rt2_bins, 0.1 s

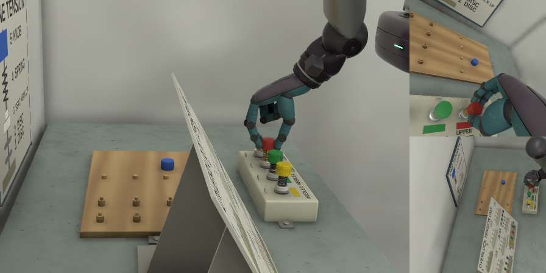R 343 0 78, 0 -1 -100, 92 -40 0, 16, tips 15 30 124, 23 61 125, 6 61 125, -10 43 56, -22 41 51. Base. Camera 511 1062 423, -4 -95 -30, -100 3 5

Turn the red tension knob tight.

0 128 128 127 128 128 126 251 128 128 128 128 128 128 128 128 128 128 128 128 128 128 128 128 128 128
